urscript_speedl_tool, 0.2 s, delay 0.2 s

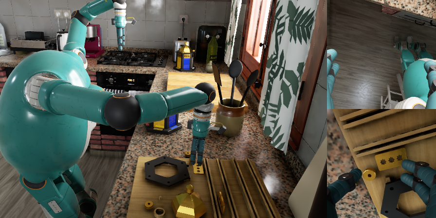R 139 523 808, 0 100 1, -25 1 -97, 59, tips 0 -39 145, 12 38 147, -12 37 147. L -217 254 1422, 0 100 0, 12 0 -99, 126, tips 0 75 145, 12 -74 147, -12 -74 147. Base. Camera 580, 1 40 92, 100 -3 0

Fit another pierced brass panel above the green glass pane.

speedl(in_tool([0.000, 0.000, 0.000, 0.00, 0.00, 0.00]), a=5) # right
rq_move(133) # right
set_thumb([0.000, 0.000, 0.000]) # right
set_index([0.000, 0.000, 0.000]) # right
set_middle([0.000, 0.000, 0.000]) # right
speedl(in_tool([0.000, 0.000, 0.000, 0.00, 0.00, 0.00]), a=5) # left
rq_move(0) # left
set_thumb([0.000, 0.000, 0.000]) # left
set_index([0.000, 0.000, 0.000]) # left
set_middle([0.000, 0.000, 0.000]) # left
set_base([0.000, 0.000, 0.00])
